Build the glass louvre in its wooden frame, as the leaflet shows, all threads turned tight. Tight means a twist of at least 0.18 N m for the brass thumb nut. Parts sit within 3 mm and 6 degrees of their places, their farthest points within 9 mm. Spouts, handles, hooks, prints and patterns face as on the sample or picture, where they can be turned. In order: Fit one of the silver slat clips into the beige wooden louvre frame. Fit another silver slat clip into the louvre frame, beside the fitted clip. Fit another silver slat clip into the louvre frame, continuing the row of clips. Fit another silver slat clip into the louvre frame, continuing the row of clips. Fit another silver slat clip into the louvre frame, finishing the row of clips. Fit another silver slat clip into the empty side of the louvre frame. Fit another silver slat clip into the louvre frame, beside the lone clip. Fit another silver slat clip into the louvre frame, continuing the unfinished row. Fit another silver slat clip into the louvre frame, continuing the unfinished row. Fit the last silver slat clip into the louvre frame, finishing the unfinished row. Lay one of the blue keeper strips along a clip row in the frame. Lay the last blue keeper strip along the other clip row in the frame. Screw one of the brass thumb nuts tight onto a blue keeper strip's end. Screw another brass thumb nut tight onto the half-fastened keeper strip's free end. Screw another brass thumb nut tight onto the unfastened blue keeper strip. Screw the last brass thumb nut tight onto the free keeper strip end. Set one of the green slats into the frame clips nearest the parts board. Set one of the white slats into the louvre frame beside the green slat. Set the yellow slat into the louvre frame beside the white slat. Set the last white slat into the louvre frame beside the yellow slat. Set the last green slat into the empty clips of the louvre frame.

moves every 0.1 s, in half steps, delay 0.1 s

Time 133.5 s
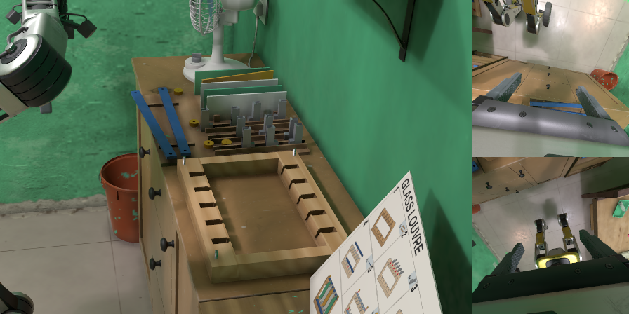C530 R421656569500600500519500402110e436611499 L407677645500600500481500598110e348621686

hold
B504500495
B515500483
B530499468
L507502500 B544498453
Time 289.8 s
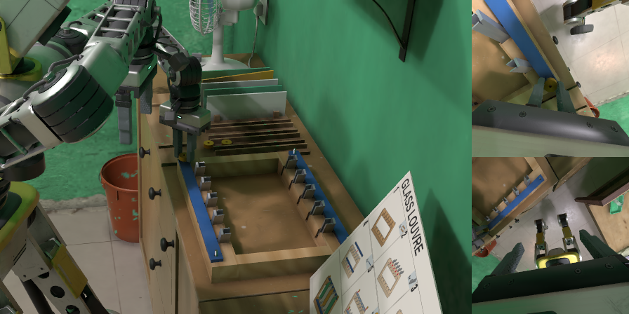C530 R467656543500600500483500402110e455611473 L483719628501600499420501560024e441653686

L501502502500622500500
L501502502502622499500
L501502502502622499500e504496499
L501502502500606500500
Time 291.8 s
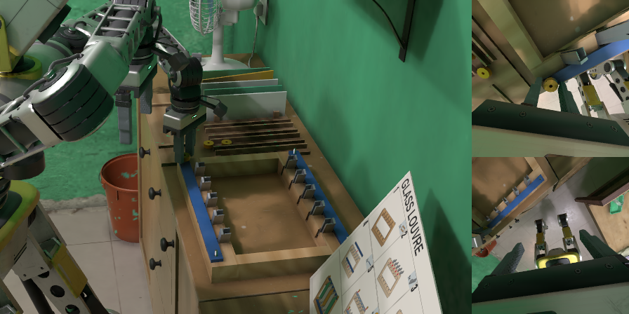C530 R467656544500600500483500402110e455610473 L483720628500600500460500408033e441653686

L500500500500378500500
L500500500500378500500
L502500499501378502500
L500500500501376502500e503502501
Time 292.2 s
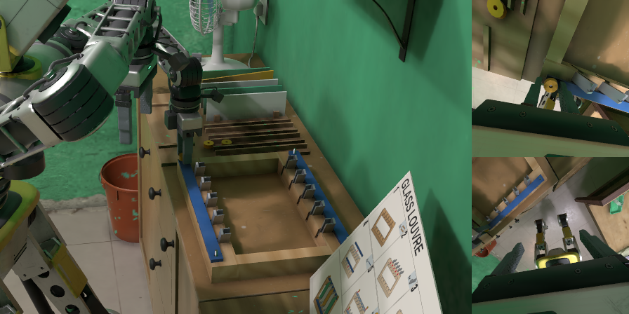C530 R467656544500600500483500402110e455610473 L483720628500600499546499411033e441653686

L500500500502376499500e501502502
L500500500502378499500e501500502
L500500500500378500500e501498502
L500500500500386500500
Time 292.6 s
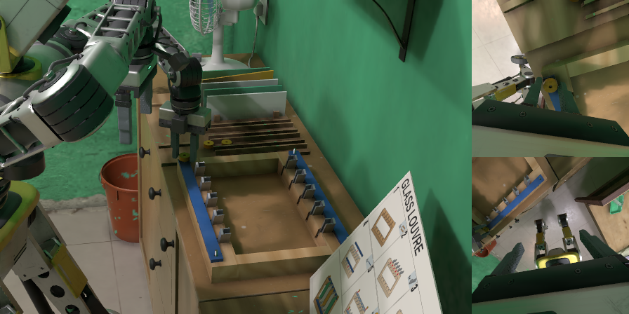C530 R467656544500600500483500402110e455610473 L483720628500600500598500481033e441654686

L500500500500428500500
L500500500500472500500
hold
hold
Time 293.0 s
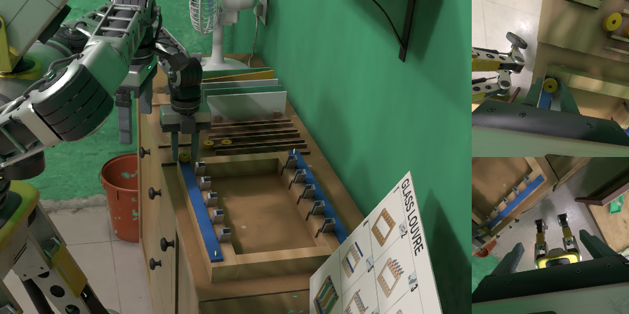C530 R467656544500600500483500402110e455610473 L483720628500600500597500525033e441653686

L500500500500550500467
L500500500500600500500
L500500500500622500500
L500500500500622500500
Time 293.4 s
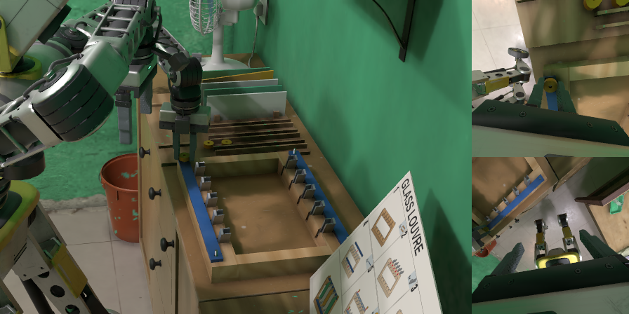C530 R467656544500600500483500402110e455610473 L483720628500600500598500479025e441653686

L500500500500622500500
L500500500500622500500
L500500500500622500500
L498500501500624500500
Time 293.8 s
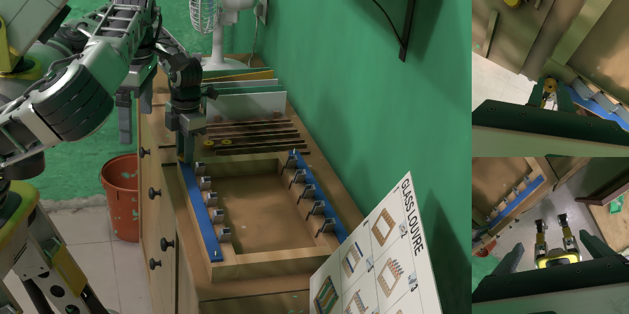C530 R467656544500600500483500402110e455610473 L483720628500600500545500411025e442654686

L498500501500624500500
L498500501500622500500
L498500501500622500500
L498500501500622500500
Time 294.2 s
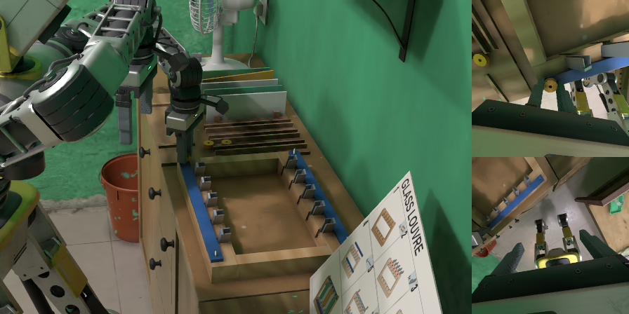C530 R467656543500600500483500402110e455610473 L483720628500600500459500409025e441654686

L498500501500622500500
L498500501500622500500
L498500501500622500500
L498500501500622500500
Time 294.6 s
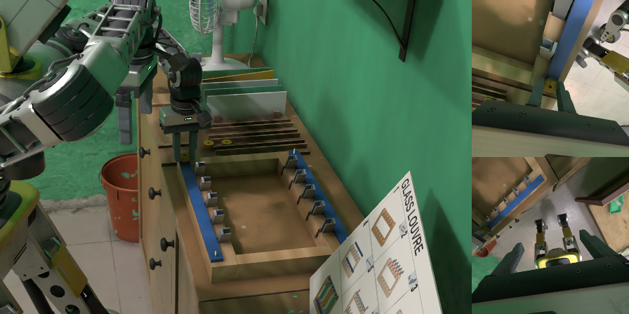C530 R467656544500600500483500402110e455610473 L483720628500600500403500475025e441654686

L498500501500622500500
L499500503500622500500
L501502502500624500500
L501502502500618500500
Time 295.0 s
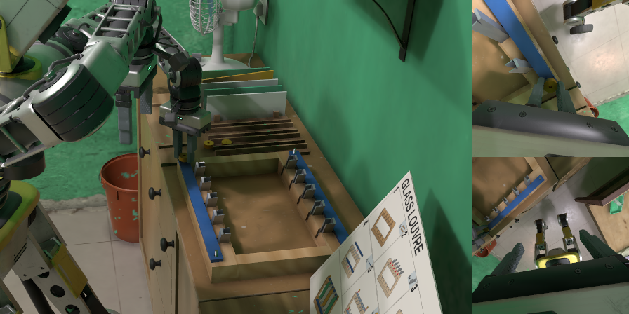C530 R467656543500600500483500402110e455610473 L483720628500600500420500560025e441654686

L501500502500590500500
L501500502500558500500
L501500502500544500500
L500500500500540500500
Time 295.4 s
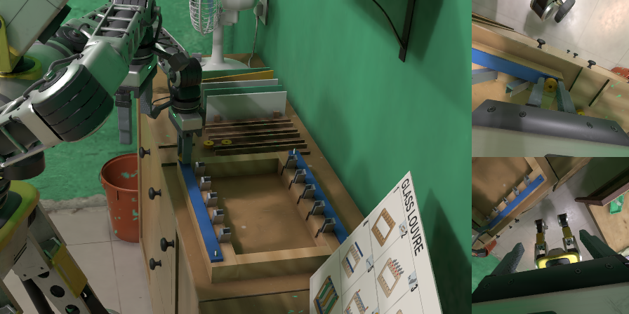C530 R467656544500600500483500402110e455610473 L483720628500600500467500594025e441654686

L500500500500540500500
L500500500500546500500
L500502500500574500500
L500502500500586500500
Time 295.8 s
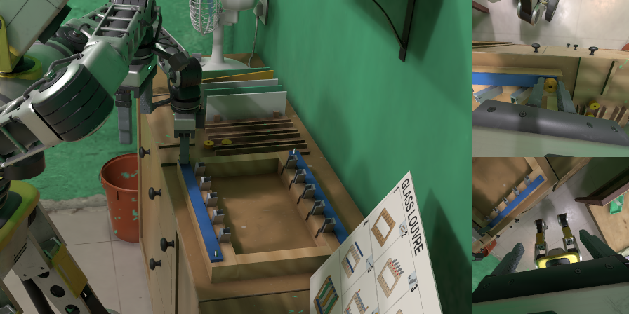C530 R467656544500600500483500402110e455610473 L483720628500600500501500600025e441654686

L500502500500520500500
L500500500500434500510
L500500500500386500508
L500500500500382500500
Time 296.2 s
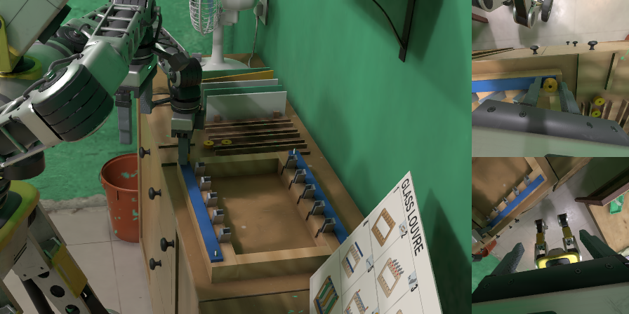C530 R467656544500600500483500402110e455610473 L483720628500600500495500600035e441654686

L500500500500410500500
L500500500500440500500
L500500500500456500500
L500500500500460500500
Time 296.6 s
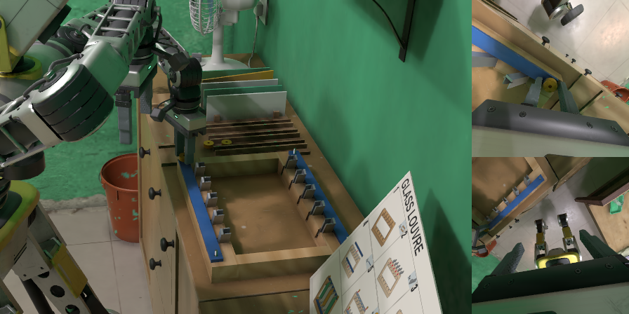C530 R467656544500600500483500402110e455610473 L483720628500600500440500580033e441654686

L500500500500460500500
L500500500500454500500
L500500500500428500500
L500500500500398500500
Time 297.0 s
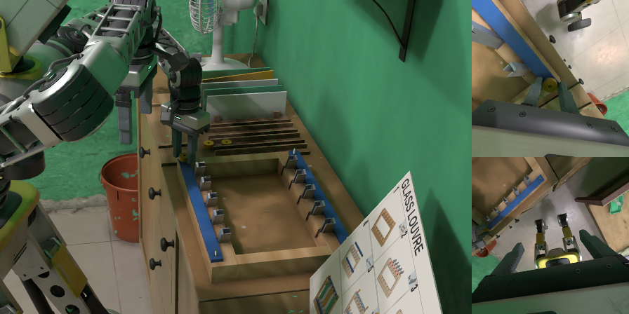C530 R467656544500600500483500402110e455610473 L483720628500600500417500555033e441654686

L500500500500382500500
L500500500500378500500
L500500500500378500500
L500500500500378500500e501496502
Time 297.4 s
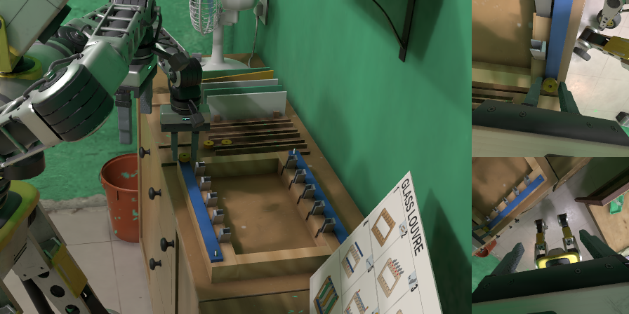C530 R467656544500600500483500402110e455610473 L483720628500600500404500474033e441654686

L500500500500378500500
L502500499500376500500
L500500500500376500500
L500500500500378500500
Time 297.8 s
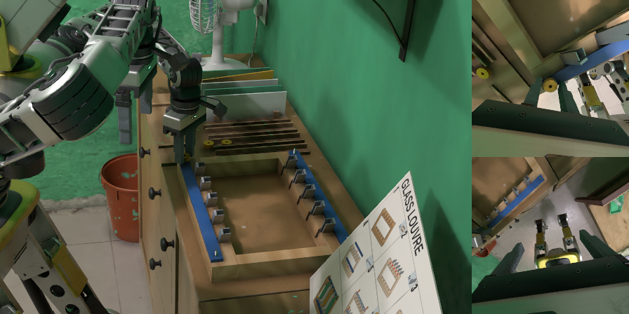C530 R467656544500600500483500402110e456610473 L483720628500600500461500408033e441654686

L500500500500378500500
L500500500501378502500
L500500500501378502500
L500500500500378500500
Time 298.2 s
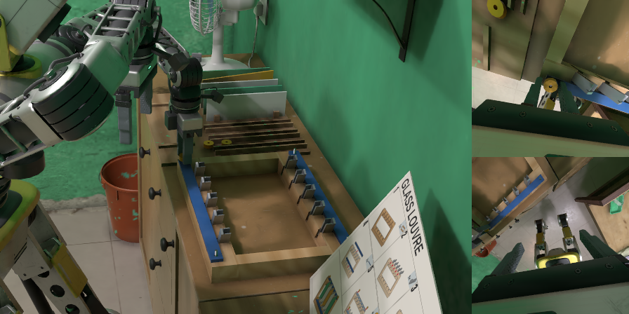C530 R467656544500600500483500402110e456610473 L483720628500600500547500412033e441654686

L500500500500378500500
L500500500500378500500
L500500500500378500500
L500500500500386500500
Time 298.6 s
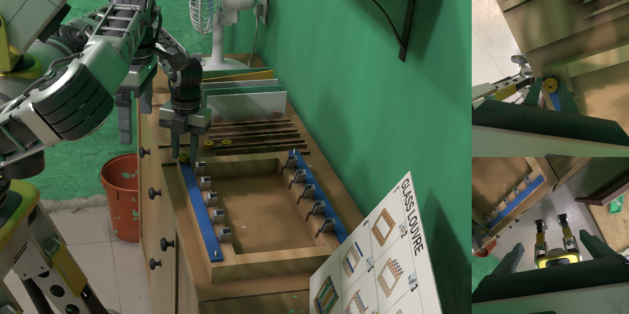C530 R467656544500600500483500402110e456610473 L483720628500600500598500481033e441654686

L500500500500426500500
hold
hold
hold
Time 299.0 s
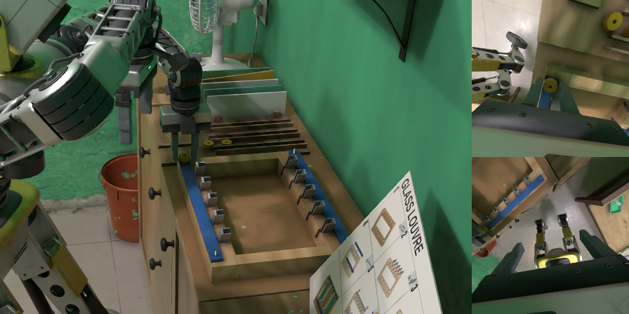C530 R467656544500600500483500402110e456610473 L483720628500600500597500524033e441654686

L500500500500550500467
L500500500500598500500
L500500500500620500500
L500500500500622500500
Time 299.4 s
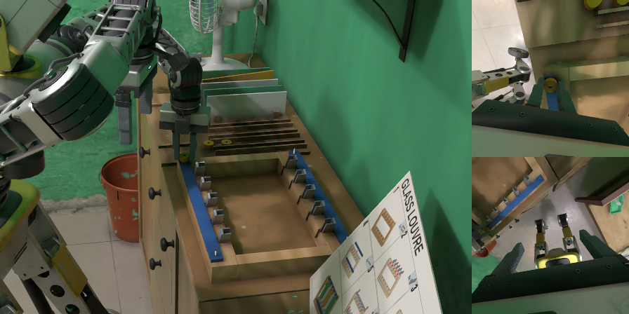C530 R467656544500600500483500402110e456610473 L483720628500600500598500479025e441654686

L500500500500622500500
L500500500500622500500
L500500500500624500500
L500500500500624500500
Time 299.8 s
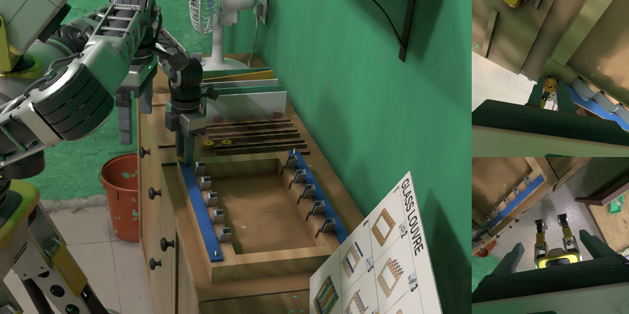C530 R467656544500600500483500402110e456610473 L483720628500600500545500411025e441654686

L498500501500622500500
L498500501500622500500
L498500501500622500500
L498500501500622500500
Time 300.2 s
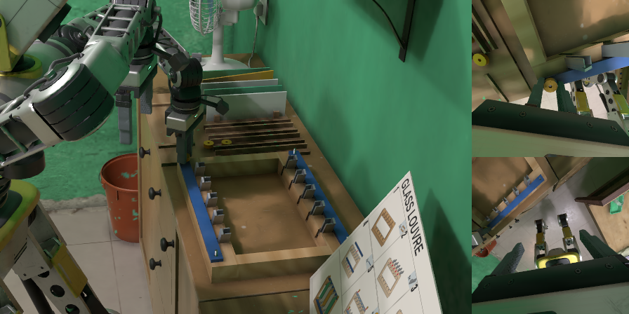C530 R467656543500600500483500402110e456610473 L483720628500600500458500409025e441655686

L500500500500622500500
L498500501500622500500
L498500501500624500500
L498500501500624500500
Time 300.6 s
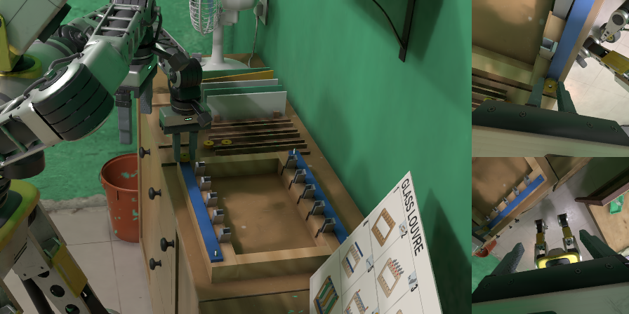C530 R467656544500600500483500402110e456610473 L483720628500600500403500475025e442655686

L500500500500622500500
L500500500500622500500
L500500500498622501500
L500502500498622501500
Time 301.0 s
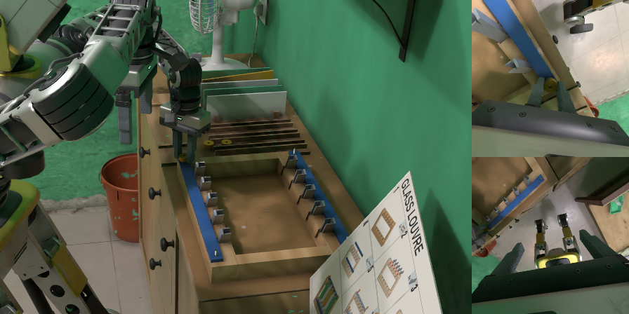C530 R467656544500600500483500402110e456610473 L483720628501600500420500560025e441655686

L500502500500622500500
L500502500500622500500
L500502500500622500500
L500502500500606500500
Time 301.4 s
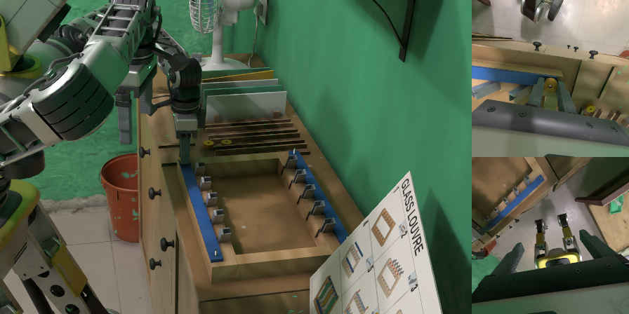C530 R467656544500600500483500402110e456610473 L483720628501600500496500600025e441655686

L500502500500524500500
L500500500501434502510
L500500500501388502508
L500500500500378500500
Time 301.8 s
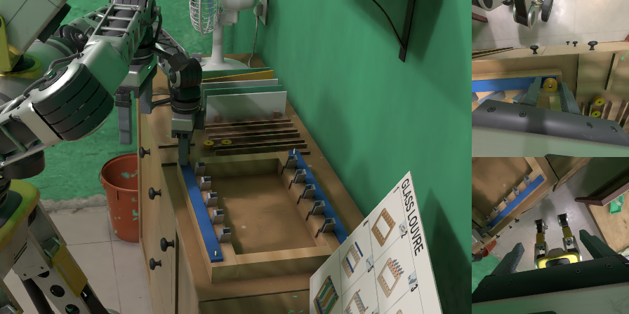C530 R467656544500600500483500402110e456610473 L483720628500600500495500600035e441655686

L500500500500378500500
L500500500500378500500
L500500500500378500500
L500500500500376500500
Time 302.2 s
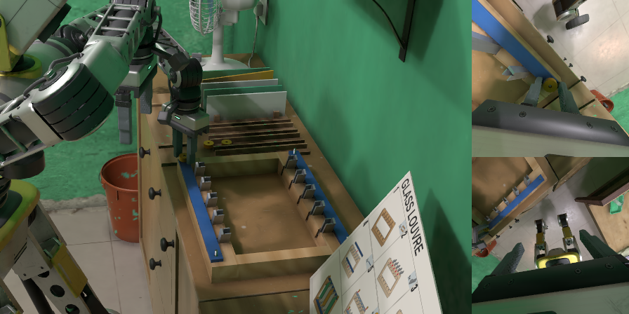C530 R467656544500600500483500402110e456610473 L483720628500600500419500559033e441655686

L500500500500376500500
L500500500500378500500
L500500500500378500500
L500500500500378500500
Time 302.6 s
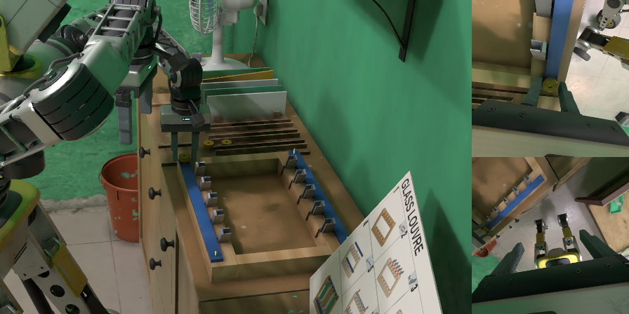C530 R467656544500600500483500402110e456610473 L483720628500600500404500474033e441655686

L500500500500378500500
L500500500500378500500
L500500500500378500500
L500500500500378500500
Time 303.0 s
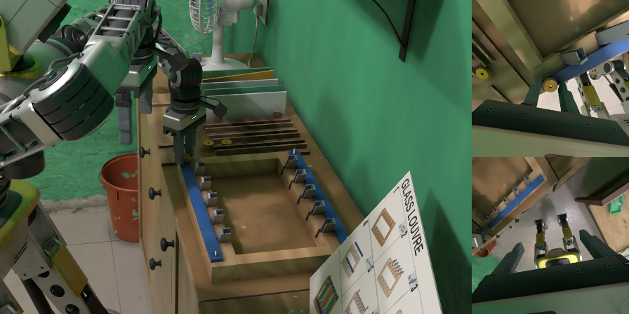C530 R467656544500600500483500402110e456610473 L483720628500600500460500408033e441655686

L500500500501378502500
Re500500500 L500500500501378502500e504496499
L500500500500378500500
L502498499502376499500
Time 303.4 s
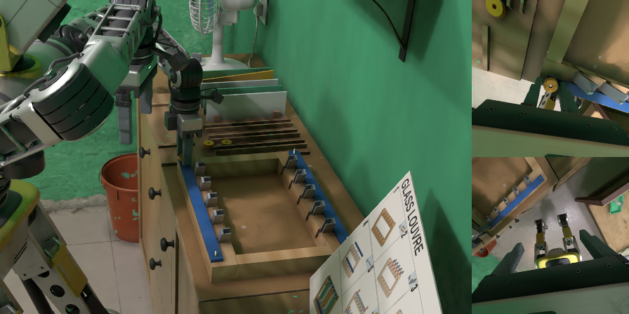C530 R467656544500600500483500402110e456610473 L483720628500600500546500411033e441655686

L498500501501376502500
L500500500500378500500
L500500500500378500500
L500500500500386500500
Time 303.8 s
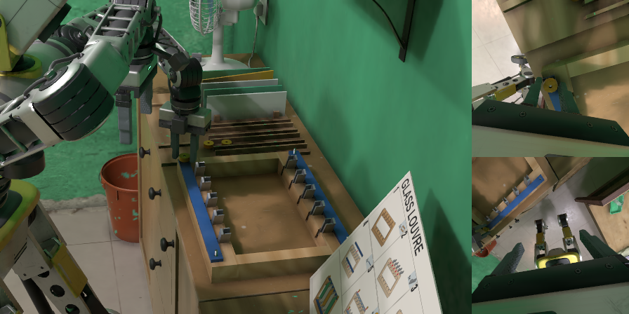C530 R467656544500600500483500402110e456610473 L483720628500600500598500481033e441654686

L500500500500428500500
L500500500500472500500
hold
hold
